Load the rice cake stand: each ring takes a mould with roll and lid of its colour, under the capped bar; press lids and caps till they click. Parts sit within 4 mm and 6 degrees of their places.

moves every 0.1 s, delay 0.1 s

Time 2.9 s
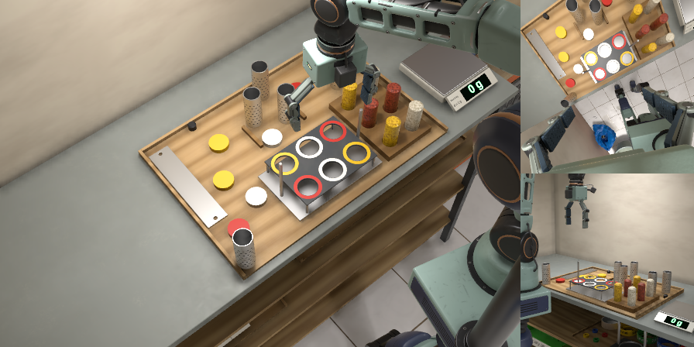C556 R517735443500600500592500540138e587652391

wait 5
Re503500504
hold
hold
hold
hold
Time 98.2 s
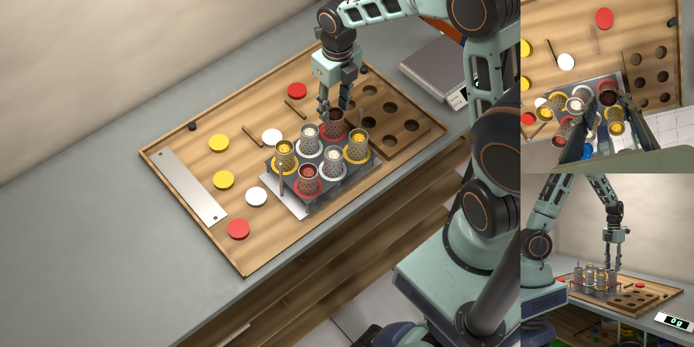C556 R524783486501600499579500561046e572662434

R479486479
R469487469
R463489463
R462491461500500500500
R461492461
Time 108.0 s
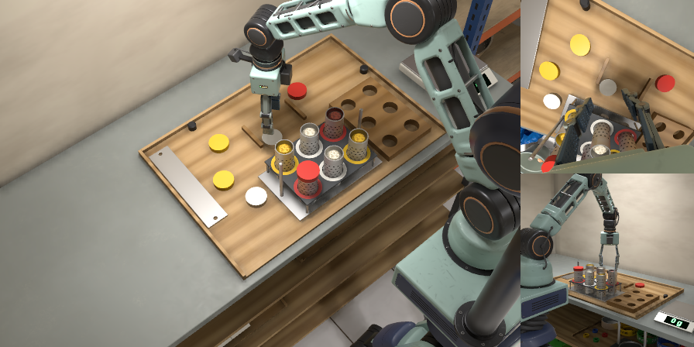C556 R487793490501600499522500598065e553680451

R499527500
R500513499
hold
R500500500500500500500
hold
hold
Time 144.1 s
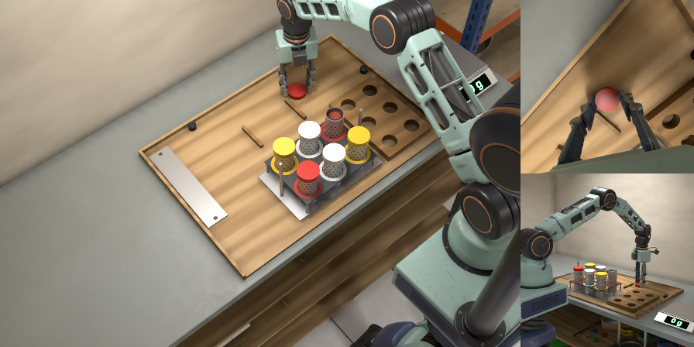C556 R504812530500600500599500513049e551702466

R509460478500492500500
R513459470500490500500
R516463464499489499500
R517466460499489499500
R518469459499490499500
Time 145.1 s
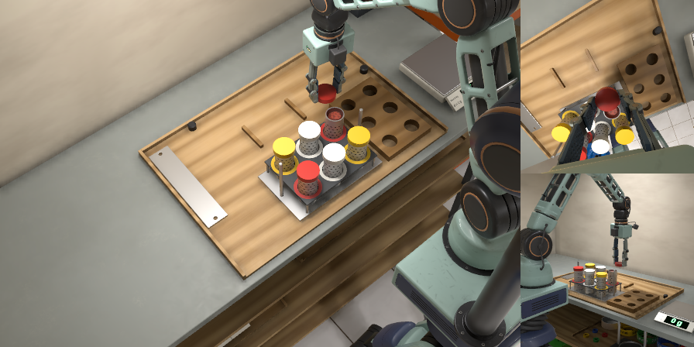C556 R520777495499600501589500546049e571663436

R506511486498498500500
R502510495
hold
hold
hold
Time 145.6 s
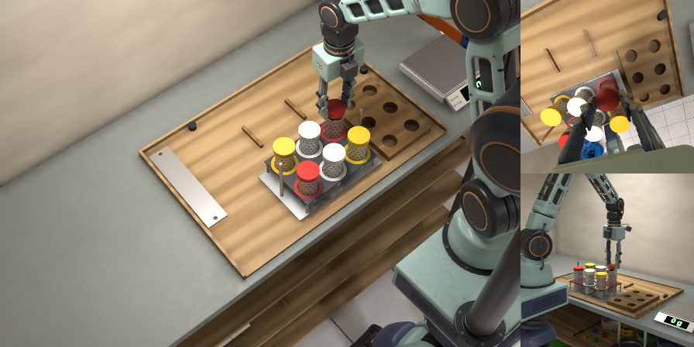C556 R524779486500600499586500550049e573660432

R499503501
R499505501
R500510501
R501513500
R500512500
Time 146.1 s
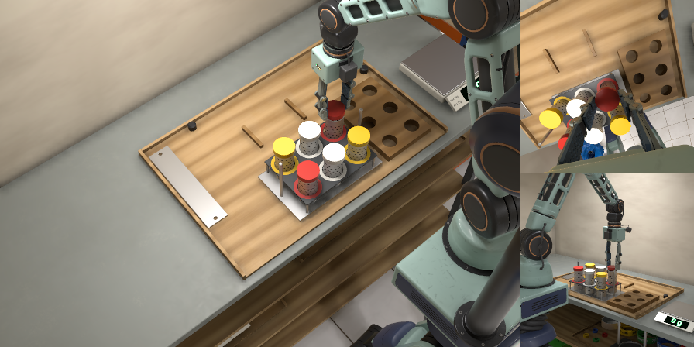C556 R524781487500600499586500550049e572661433

R500509499501500500500
R500508499
R500510499
hold
hold
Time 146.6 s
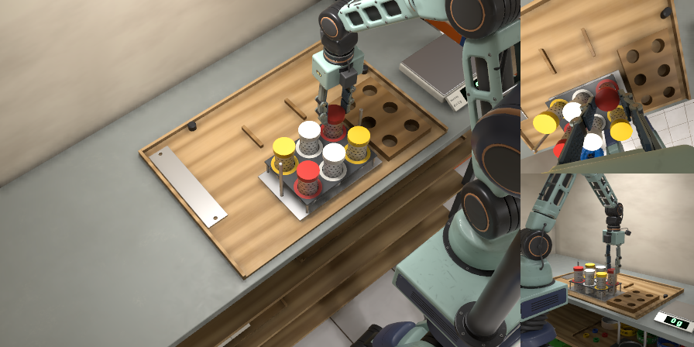C556 R524785487500600501586500550049e571662435

R500505499
R500501500
hold
R500500499
hold
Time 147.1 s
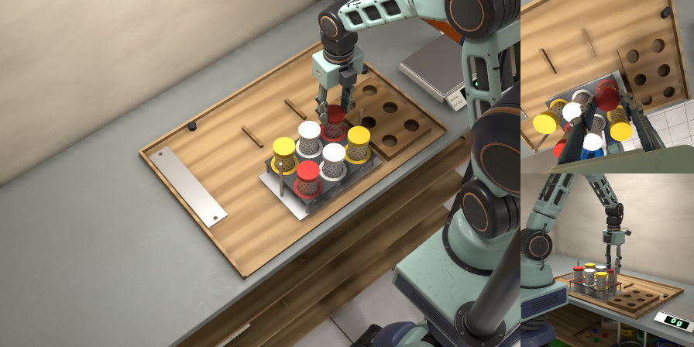C556 R524785487500600501586500550049e572662434

hold
R500500500499500500510
hold
hold
hold
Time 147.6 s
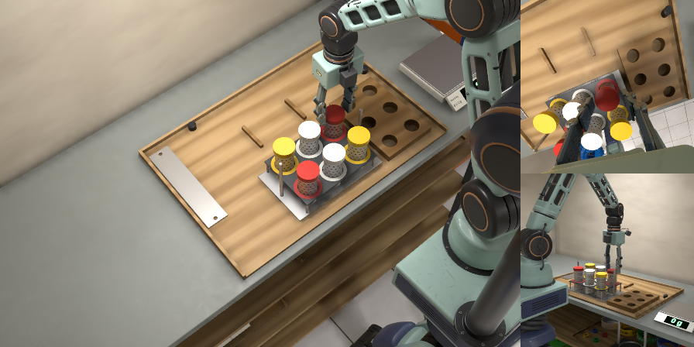C556 R524785487500600500586500550059e572662434

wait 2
R499493500
R497485498500500500460
R489483490500500499460
R479486482500499499460
R468489474500498500460
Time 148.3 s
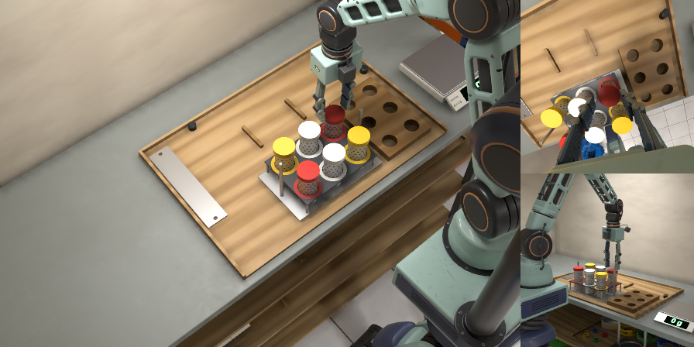C556 R522780485500600500587500550050e572661432

R461490469500498500462
R460492467500498500500
R459494466500498500500
R460495466500498500500
R459495466500498501500e485504499
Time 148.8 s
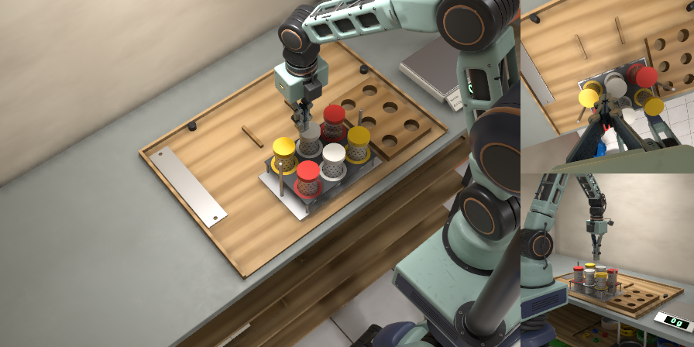C556 R502775468501600500585499553000e566660426

R459497466500498501500
R459499467500498500500
R459505466500498500500
R460510467500498501500
R463518469499497501500
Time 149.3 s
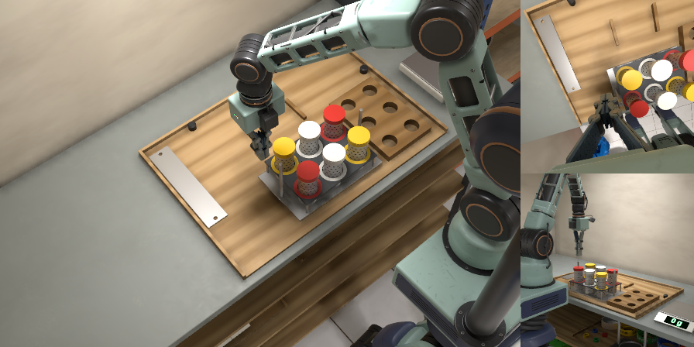C556 R482774451501600501583499556000e554664425

R467526473
R472535477500498501500
R477542481500498501500
R484546488500498501500
R491547493500498501500
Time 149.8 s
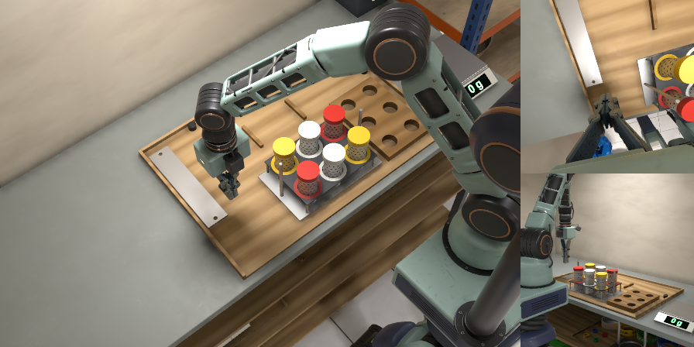C556 R465788435501600500580499560000e538674426

R496537496
R499524499
R500512500
hold
hold
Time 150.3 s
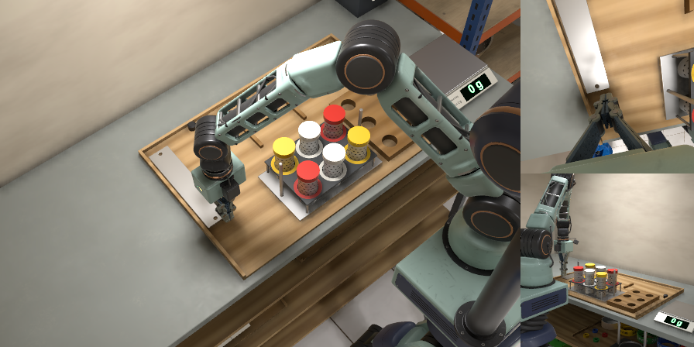C556 R461807432500600500579500561000e529682427

hold
R500505500
R500510500
R500513500
R500512500
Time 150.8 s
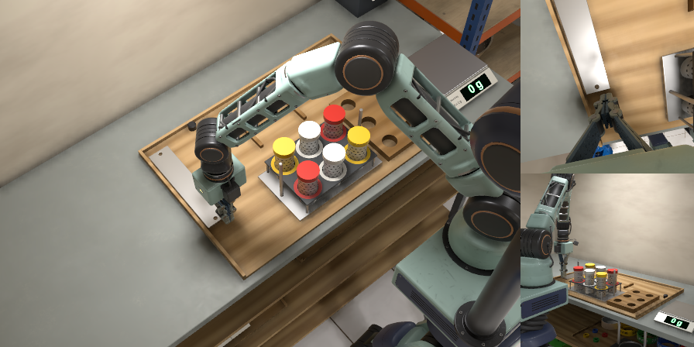C556 R461809432500600500579500561000e529683428

R500509501
R499506501
R497503503
R496501506
R495500508
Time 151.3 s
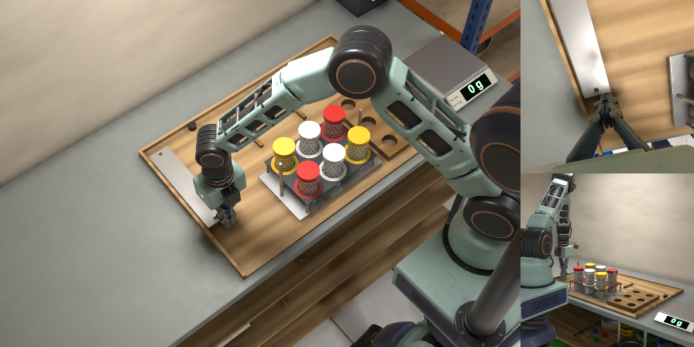C556 R460814432500600500579500561000e526686428

R494500509
R493500508e499506507
R494500507
R496500505
hold
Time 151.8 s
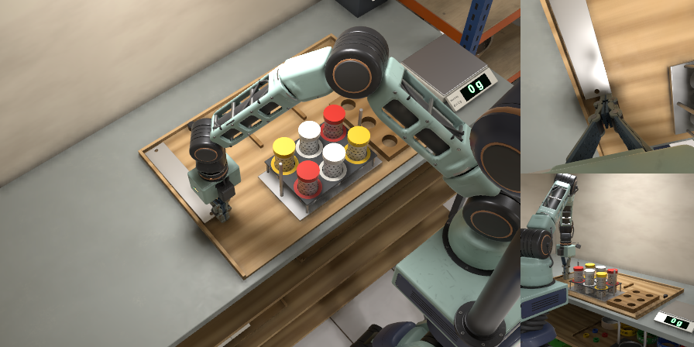C556 R457814436500600500579500561000e526688431

hold
hold
R500500501
R499500502
hold
R498500502
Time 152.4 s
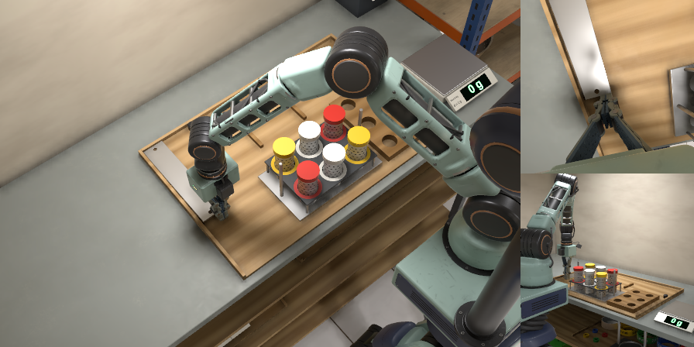C556 R457814437500600500579500561000e526689431

R498500503
R500500500500500500500
hold
hold
hold
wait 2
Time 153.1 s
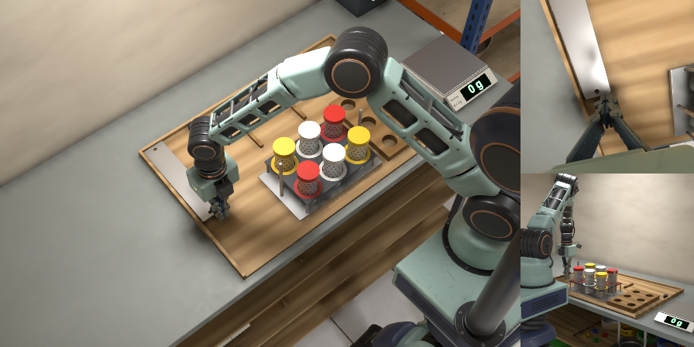C556 R457814437500600500579500561000e525689431

R500500501
R500500502
R503500504
R507500507
R510500509
R510500509
R510500509
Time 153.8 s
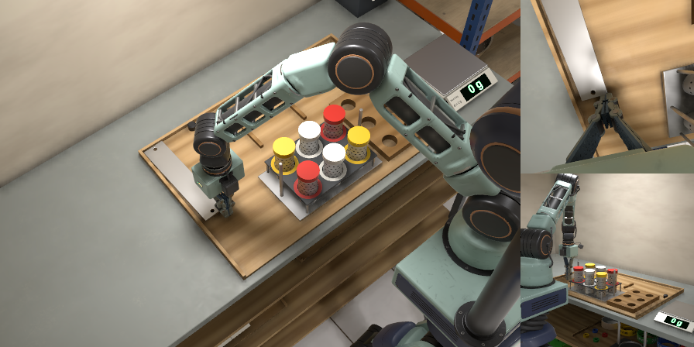C556 R459814439500600500579500561000e527688432

R510500509
R510500509
R510500508
R510500508
R509500507
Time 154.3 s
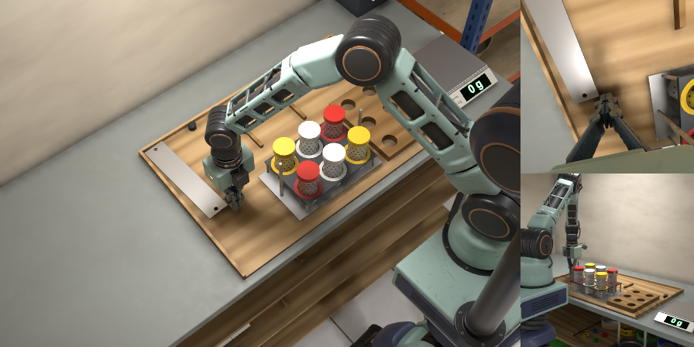C556 R465814444500600500579500561000e530685434

R506500504
hold
R501499498
R502498497
R502499497
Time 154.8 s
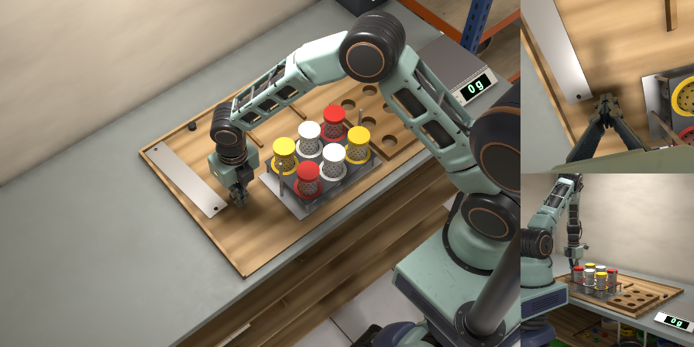C556 R467814445500600500579500561000e532684435

hold
hold
hold
R499492500
R498484498
R490480491
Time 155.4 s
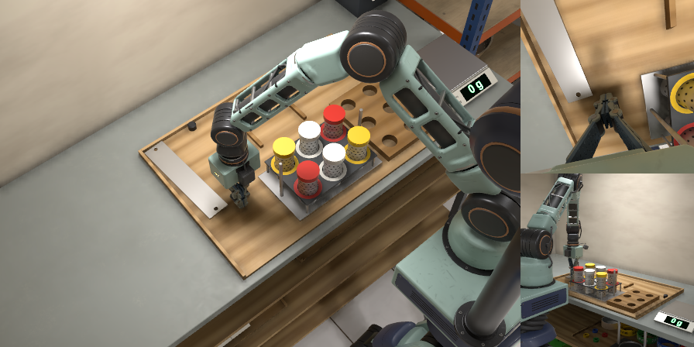C556 R468812444500600500579500561000e533683435

R482484485
R483494486
R489504491
R495506496
hold
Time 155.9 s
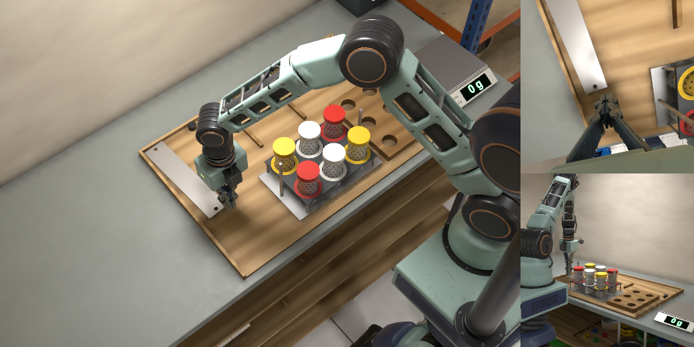C556 R462807439500600500579500561000e531683431

hold
hold
R501505500
R501510500
R501512500
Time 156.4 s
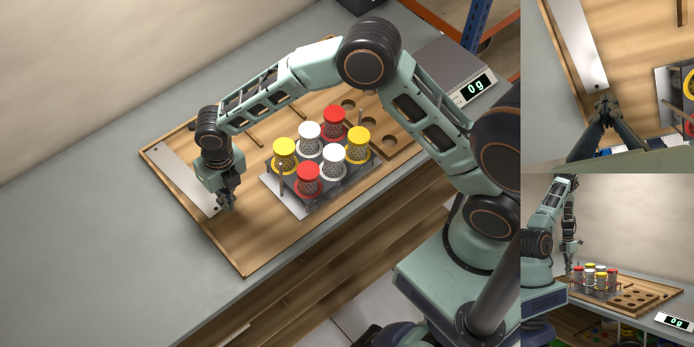C556 R461808438500600500579500561000e530683431

R500511500
R500510500
R500507500
R499503501
R498501502
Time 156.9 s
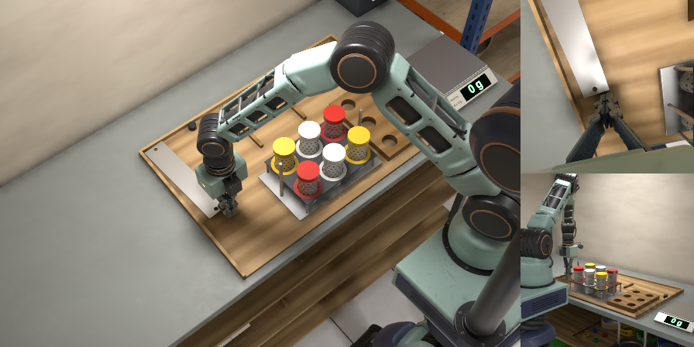C556 R461814438500600500579500561000e528686431

R498500503
hold
hold
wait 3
R499500501
R498500502
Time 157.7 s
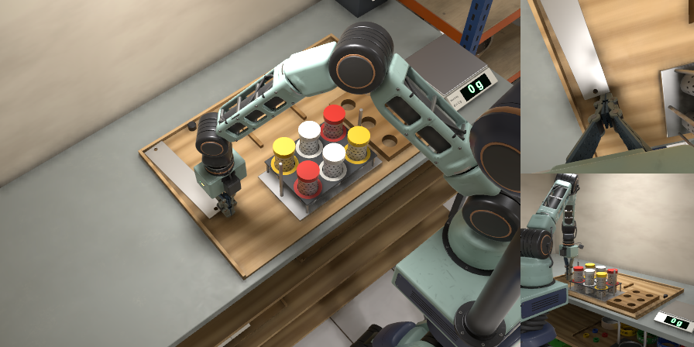C556 R461814439500600500579500561000e527687432

R498500502
R498500503
R497500503
R500500500500500500500
hold
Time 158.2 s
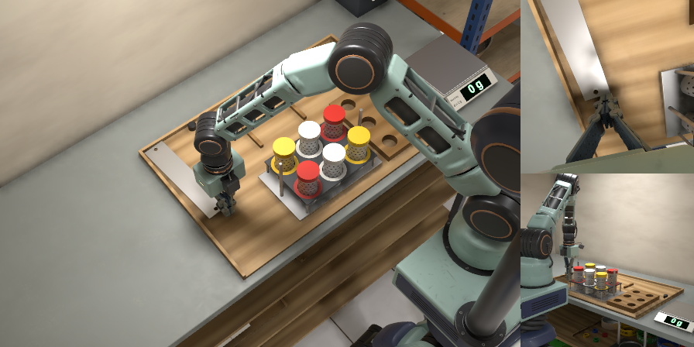C556 R460814439501600499579500561000e527687432

hold
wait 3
R499500501501500501500
hold
R502500504
R506500508
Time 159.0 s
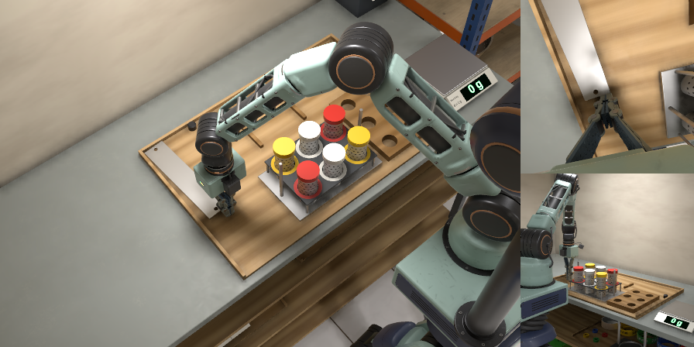C556 R460814439500600500579500561000e527687432

R510500510
R510500511
R509500510
R509500510
R510500511
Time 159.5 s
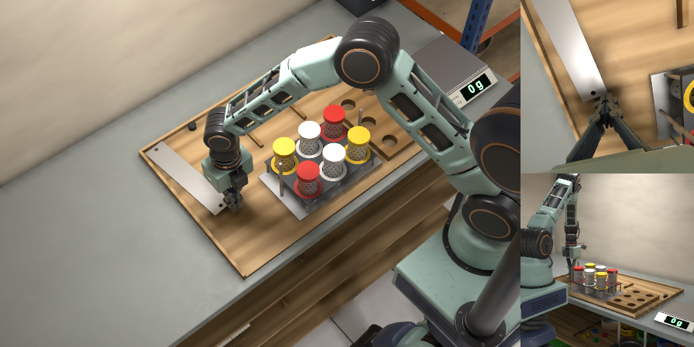C556 R465814443500600500579500562000e530685434

R510500511
R509500510
R508500508
R505500505
hold
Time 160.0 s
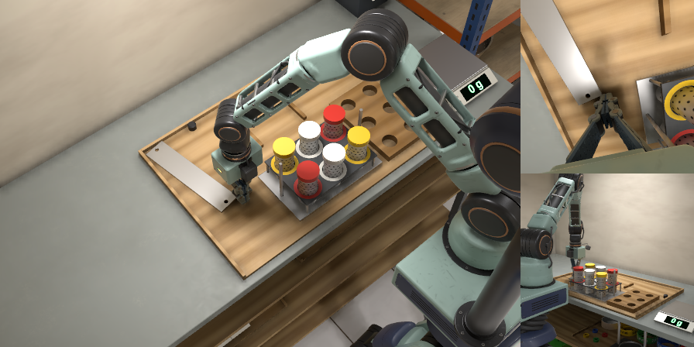C556 R470814448500600500579500561000e533684436

R502499498
R503499497
R502499498
hold
hold
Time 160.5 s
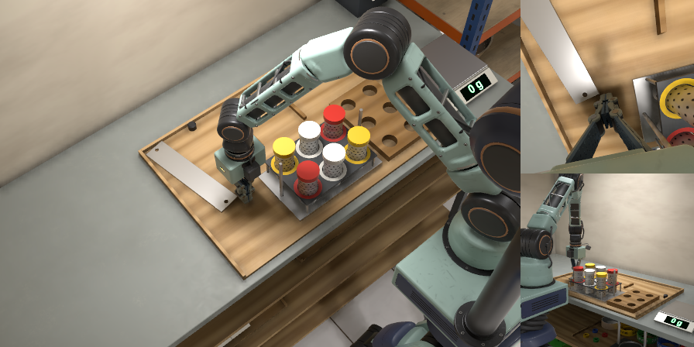C556 R471813448500600501579500561000e534683435

R500493499
R499486500
R493482504500499500500
R484482509500498500540
R473488515499496499540
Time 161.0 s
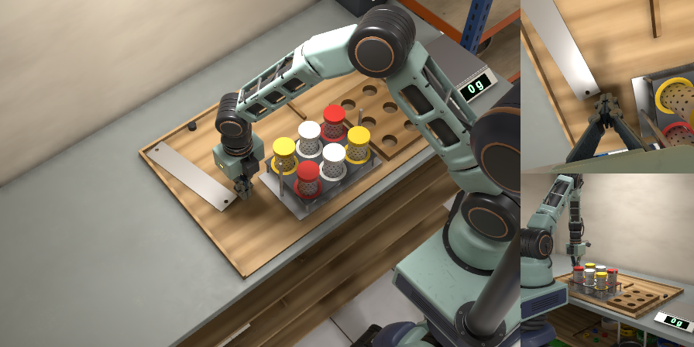C556 R469808448499600501579500562000e535681435

R462493520500493499540
R458498523500492500540
R457500523500492501540
R459502523500493501534
R461504521501493501500
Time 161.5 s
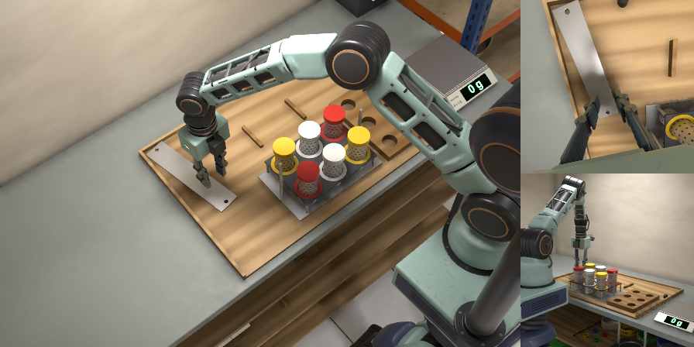C556 R450804458500600500571500571043e526694439

R471506516
R482507510501498501500
R493504505
hold
hold
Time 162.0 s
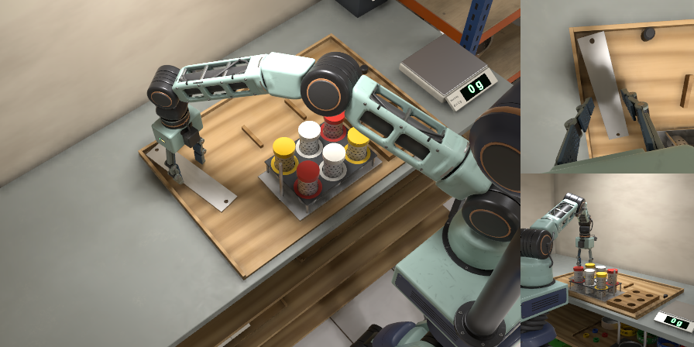C556 R437807465500600500566500576063e517711440

R499500500
R499500501
hold
R500501500
R500505500
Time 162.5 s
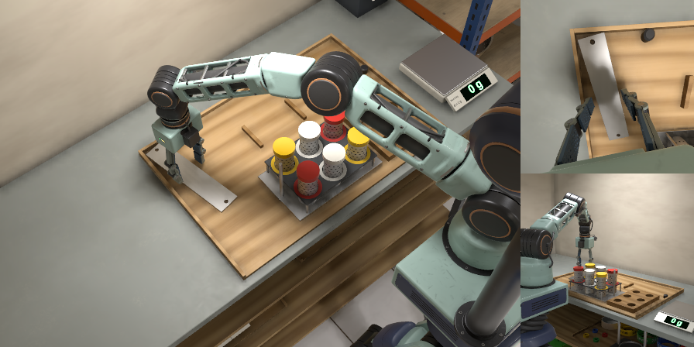C556 R437807465500600500566500575063e517710440

R500509500499501500500
R500510500
R500509500
R500508500
R500507500
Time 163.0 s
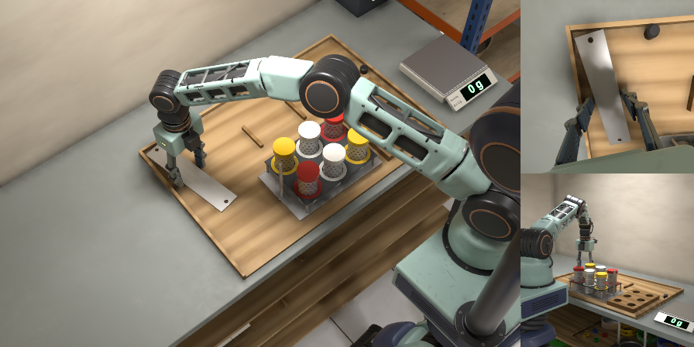C556 R437812465500600499566501575063e517713441

hold
hold
R500500500500500500480
hold
hold
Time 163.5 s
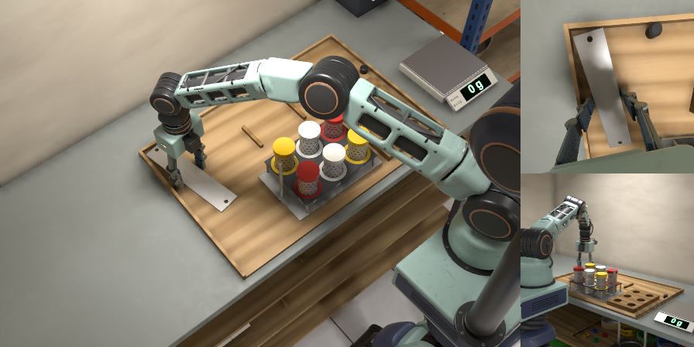C556 R437813465500600500566501575062e516714441

hold
hold
hold
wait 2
R500492500
R500482500500498500500
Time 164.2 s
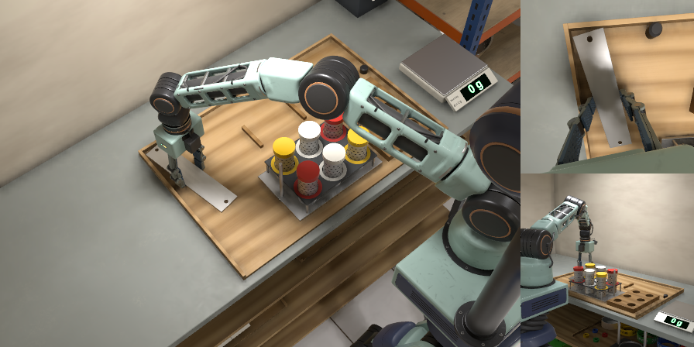C556 R437813465500600500566500575055e516714441

R501467500500494500500
R504457500500489500500
R508453500500484500500e514474502
R512456500500482500500e517474504
R518460500500482500500
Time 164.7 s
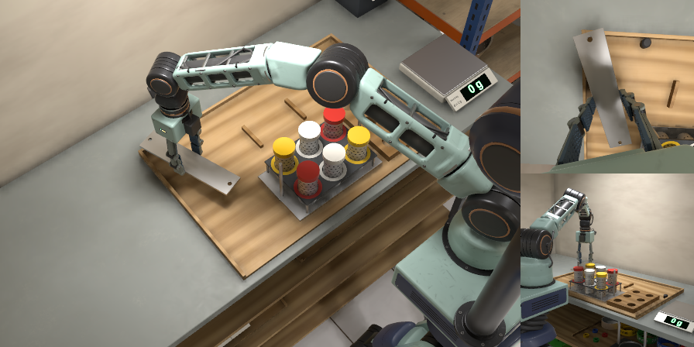C556 R439796465500600500553500585055e521704440

R524464500500481499500
R531471499500481499500
R536479499499481499500
R540486500499482499500
R542490500500482499500
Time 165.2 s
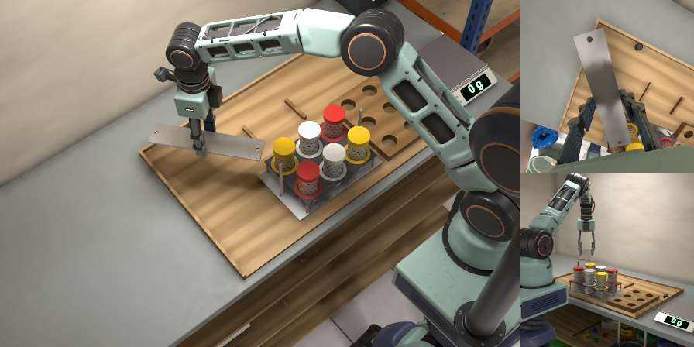C556 R451780465500600500524500597055e535686442

R543493499500482499500
R544494499499481499500
R543494500499482499500
R542494500500482499500
R542495499500482499500
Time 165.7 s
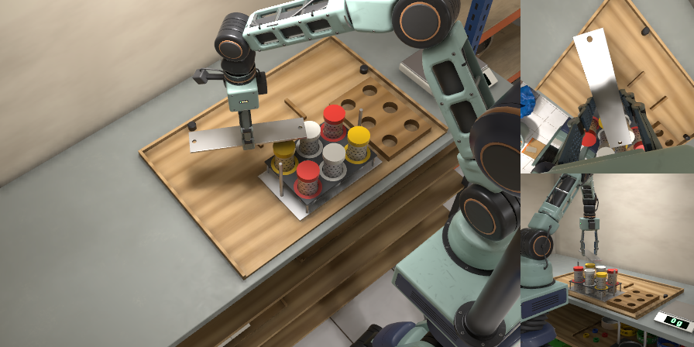C556 R476775466500600500485500599055e554672441

R543495499500482499500
R544496500499481499500
R544497500499481499500e530486490
R544499500500483499500e528487487
R544501500500486499500
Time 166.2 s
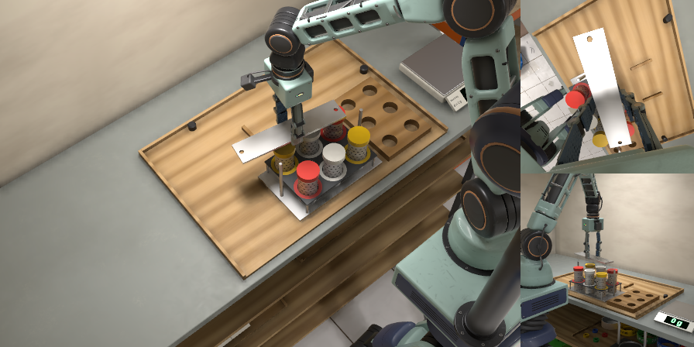C556 R500773466500600500451500587055e572662435

R534504499500491499500
R523507499
R510505500
R503501500
hold
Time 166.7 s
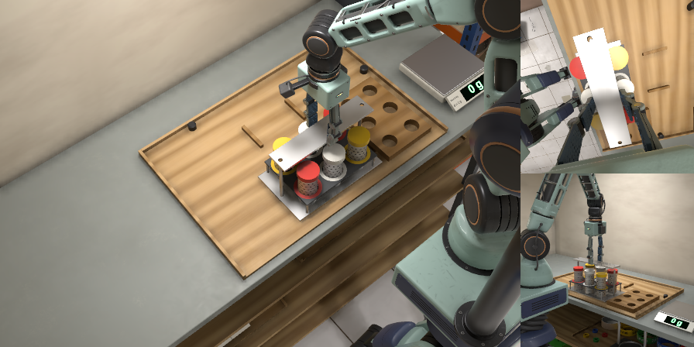C556 R515775466501600501439500579055e580658429

hold
R499502500499500500500
R499504500499500501500
R500503500
hold
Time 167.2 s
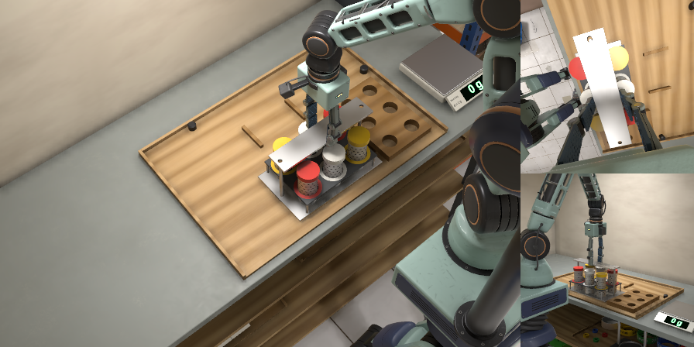C556 R515777467500600500439500579055e580659431

R500499500
hold
hold
R500501500
R500502500
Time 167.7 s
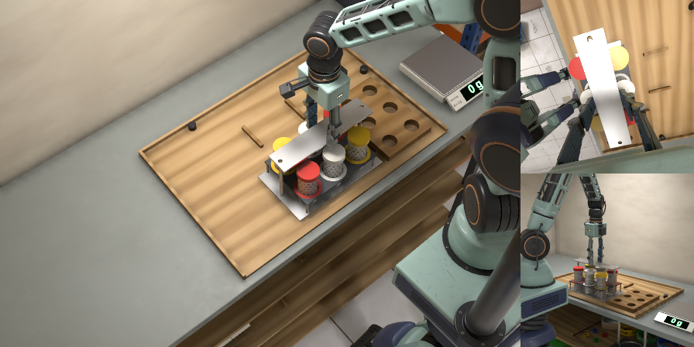C556 R515777467500600500439500579055e580659431

R500503500
R500504500
R500505500
R500505500
R500504499
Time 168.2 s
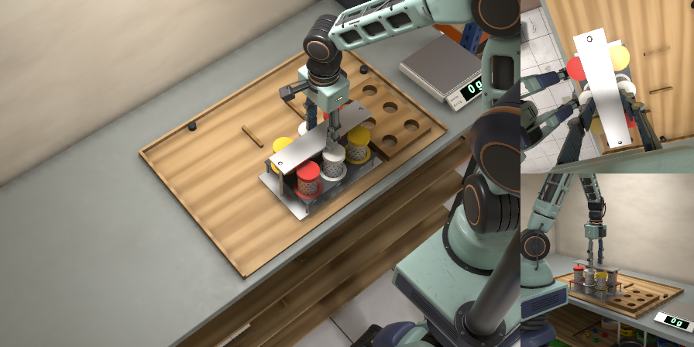C556 R515779467500600500439500579055e579659432

R500504499
R500505500
R500505500
hold
R500500500
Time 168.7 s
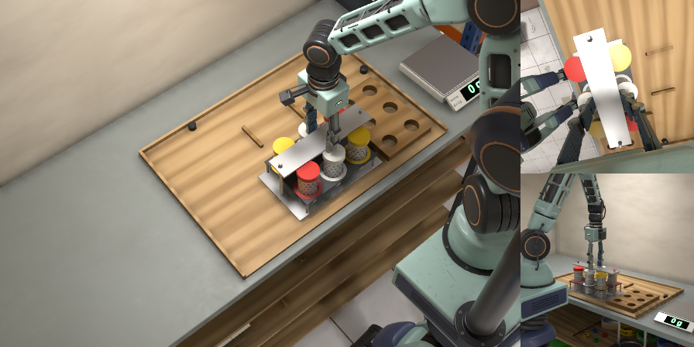C556 R515782466500600500439500579055e579660434

hold
hold
R500500500500500500513
hold
hold
hold
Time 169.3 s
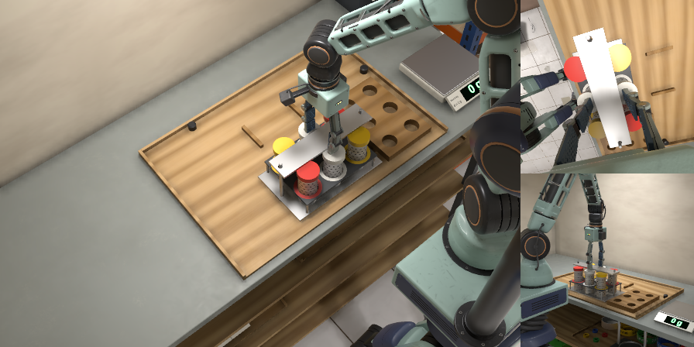C556 R515782467500600500439500579067e579660434

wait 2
R500491500
R499482500
R493479504500503500500
R484482508500506501470
R475490512500511501500
